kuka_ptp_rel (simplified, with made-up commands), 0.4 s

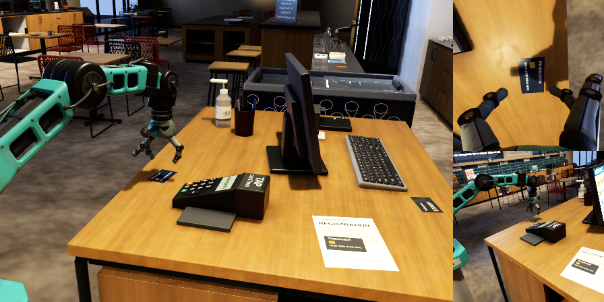R joints 16 58 48 0 74 -96, 643 -176 58, 0 0 -100, 18 98 0, 60, tips 0 -39 115, 19 85 110, 0 37 116, -19 86 108. Camera -429 -573 517, 92 18 -36, 20 -98 2

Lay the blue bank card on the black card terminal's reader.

PTP_REL {A1 -0.52, A2 0.87, A3 0.23, A4 -0.12, A5 -0.93, A6 0.12}
GRIP(60.6)
